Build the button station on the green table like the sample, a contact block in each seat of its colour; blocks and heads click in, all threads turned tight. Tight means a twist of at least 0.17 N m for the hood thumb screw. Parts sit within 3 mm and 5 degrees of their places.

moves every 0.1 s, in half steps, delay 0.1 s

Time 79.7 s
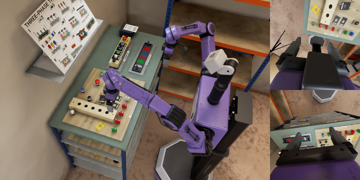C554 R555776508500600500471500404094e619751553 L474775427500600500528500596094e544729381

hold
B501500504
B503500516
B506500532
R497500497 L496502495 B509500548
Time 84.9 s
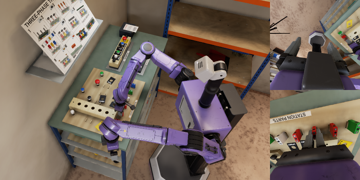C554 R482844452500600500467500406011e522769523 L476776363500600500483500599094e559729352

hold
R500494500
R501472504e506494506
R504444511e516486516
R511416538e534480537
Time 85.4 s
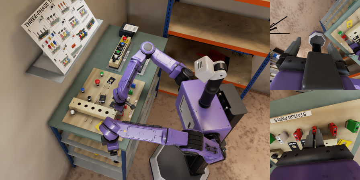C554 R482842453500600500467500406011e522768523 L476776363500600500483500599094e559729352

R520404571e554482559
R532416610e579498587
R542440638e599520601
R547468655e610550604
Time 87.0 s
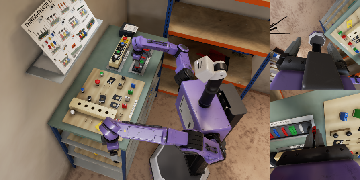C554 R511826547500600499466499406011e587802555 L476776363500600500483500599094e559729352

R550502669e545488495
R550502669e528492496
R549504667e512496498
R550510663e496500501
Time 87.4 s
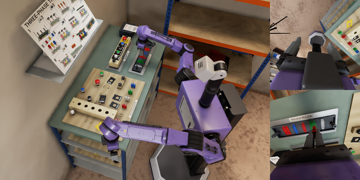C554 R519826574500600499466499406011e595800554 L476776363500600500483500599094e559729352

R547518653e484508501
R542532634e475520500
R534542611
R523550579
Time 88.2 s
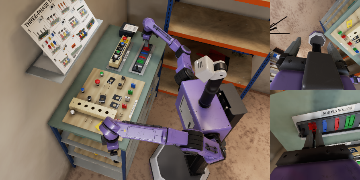C554 R530838607500600500466500406011e590804554 L476775363500600500483500599094e559729352

R500506500
hold
hold
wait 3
R497512499500502500500
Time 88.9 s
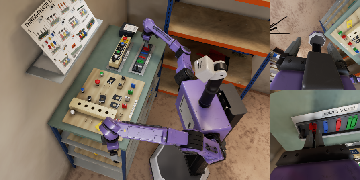C554 R530839608500600500466500406011e591805554 L476775363500600500483500599094e559729352

R495524498
R495528498
R497522499
R500518500
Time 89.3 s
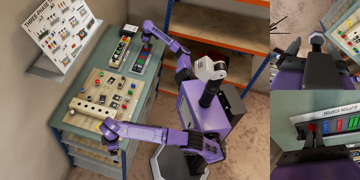C554 R529843607500600500465500406011e591806553 L476775363500600500483500599094e559729352

R503522503498500501500
R502526506
R503532508497502499500e495512498
R503532508e495514498
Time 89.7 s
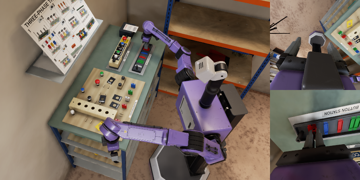C554 R529844607500600500466500406011e591806553 L477775362500600500483500599094e559729352

R502530506
R501516504
R500504500500500500500
R500502500
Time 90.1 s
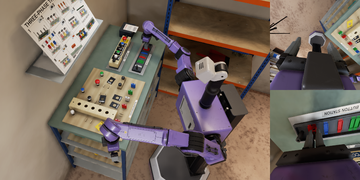C554 R529844607500600500466500406011e590807553 L477776362500600500483500599094e559729352

R500500500
hold
hold
hold
R500500500500500500517
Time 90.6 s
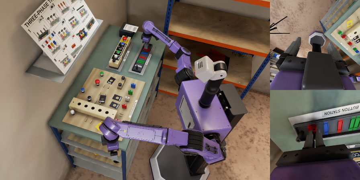C554 R529844607500600500466500406011e591807553 L476775363500600500483500599094e559729352

hold
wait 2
R499496498
R499474498
R498446494500498500500
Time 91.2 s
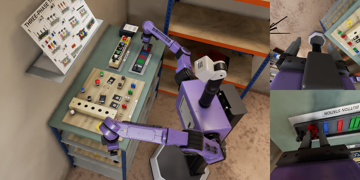C554 R529844607500600500466500406028e591807553 L476775363500600500483500599094e559729352

R491424467500484500500
R481420433500464500500
R467438393500444500500
R459462364499428498500
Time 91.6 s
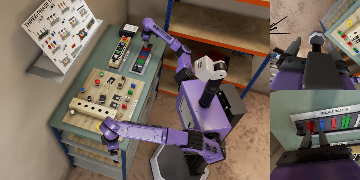C554 R528833603500600500473500404028e592803554 L476775363500600500483500599094e559729352

R455484346499420498500
R455498340497416499500
R454506338497416499500
R454508338497414499500
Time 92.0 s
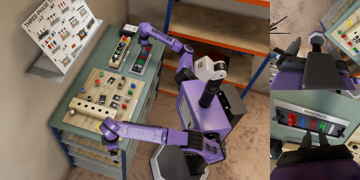C554 R520828580500600501516501401028e595802554 L476775363500600500483500599094e559729352

R452508339497414499500
R452506339498414501500
R452506339498416501500e448496508
R454506338498416501500e432492507
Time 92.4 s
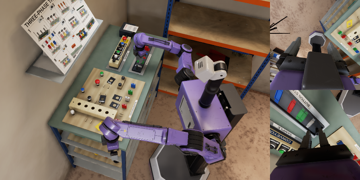C554 R512829553500600501561500420028e592801554 L476775363500600500483500599094e559729352

R454506338497414499500
R454506338497414499500
R454506338498414501500
R452506339498416501500
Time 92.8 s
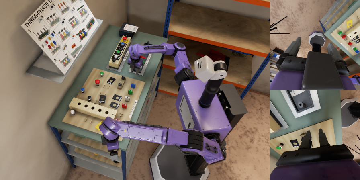C554 R504831527501600501591500459028e579798556 L476775363500600500483500599094e559729352

R452506339498416501500
R452506339498416501500
R452506339498414501500
R452508339498414501500
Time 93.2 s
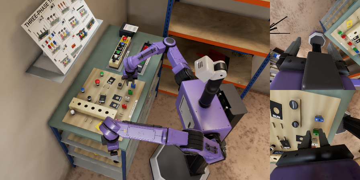C554 R496831500501600501600499506028e559784553 L476775363500600500483500599094e559729352

R452508339496414501500
R452506339496416501500
R452506339496416501500e387462389
R454508338496416501500e395480382
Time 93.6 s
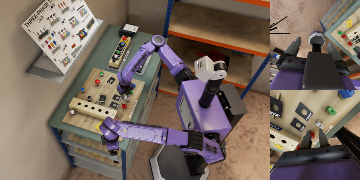C554 R488833474501600501585499552028e537770540 L476775363500600500483500599094e559729352

R458512347496420501500e408496382
R460514361496428501500e426504390
R468520390499442503500e442516406
R476524419499458503500e461516431
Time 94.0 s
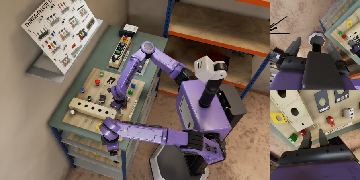C554 R480834448501600501553499585028e521767520 L476776362500600500483500599094e559729352

R485518452499476503500e478514461
R492510477
R497502492498496501500
R500500500498498501500
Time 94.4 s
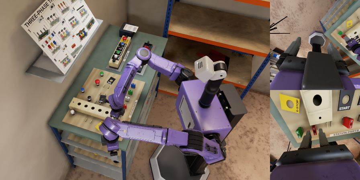C554 R477837438500600501536499593028e515770511 L476775362500600500483500599094e559729352

hold
hold
hold
R498516501500496500500
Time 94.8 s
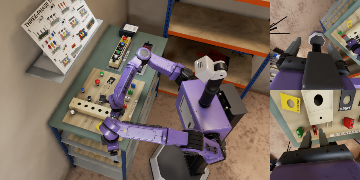C554 R477838438500600500535500594028e515770511 L476775363500600500483500599094e559729352

R500532500500494500500
R500540500
R499534498
R500520500
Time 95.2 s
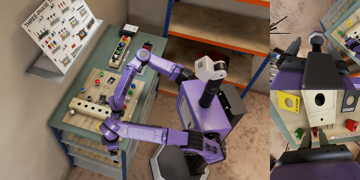C554 R477842438500600500533500595028e515772511 L476775363500600500483500599094e559729352

hold
R500502500
hold
hold
R500500500500500500472
